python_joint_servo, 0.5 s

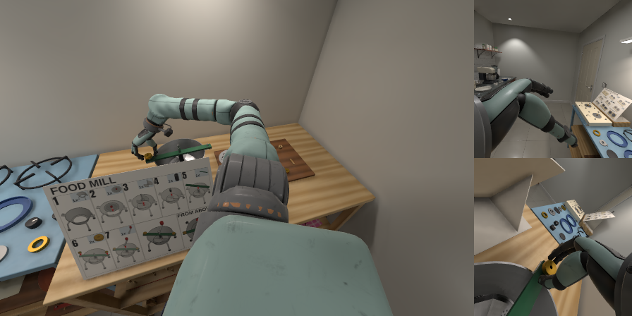R joints 8 82 -9 87 124 -67 -22, 427 -499 171, 0 0 -100, 83 55 0, 33, tips 13 16 104, 17 62 106, 3 62 105. L joints 29 123 18 133 -121 70 -72, 389 249 585, 70 -47 -54, -67 -69 -27, 81, tips 13 10 103, 18 -89 104, 3 -89 105. Torso joints 350. Base. Head -80 43. Camera 22 -83 626, 10 -72 -69, -98 -17 3
right.servo_j([0.143, 1.432, -0.153, 1.516, 2.160, -1.167, -0.391])
right.gripper.move(0.033)
right.move_thumb(0.013, 0.016, 0.104)
right.move_index(0.017, 0.062, 0.106)
right.move_middle(0.003, 0.062, 0.105)
left.servo_j([0.508, 2.145, 0.316, 2.313, -2.111, 1.215, -1.261])
left.gripper.move(0.081)
left.move_thumb(0.013, 0.010, 0.103)
left.move_index(0.018, -0.089, 0.104)
left.move_middle(0.003, -0.089, 0.105)
torso.move(0.350)
base.move(0.000, 0.000, 0.000)
head.move(-1.397, 0.754)

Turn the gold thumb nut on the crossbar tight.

right.servo_j([0.602, 1.226, -0.351, 1.029, 2.611, -2.092, -0.953])
right.move_thumb(0.013, 0.017, 0.104)
right.move_index(0.018, 0.062, 0.105)
right.move_middle(0.004, 0.062, 0.105)
left.servo_j([0.510, 2.145, 0.315, 2.314, -2.111, 1.217, -1.262])
